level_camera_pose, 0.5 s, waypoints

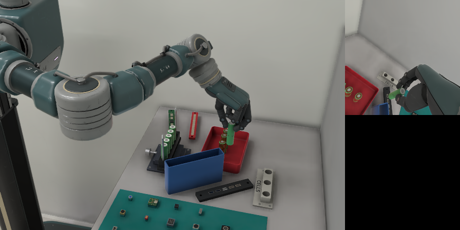R 153 584 875, 2 100 0, 97 -2 -26, 11, tips 15 32 124, 24 57 125, 7 59 126, -10 42 57, -22 41 51. Base. Camera 1568, 0 54 84, 100 0 0
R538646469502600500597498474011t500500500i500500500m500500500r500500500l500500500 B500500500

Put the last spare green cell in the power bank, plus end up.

R517647489502600500597499475000t501511497i499495499m500494498
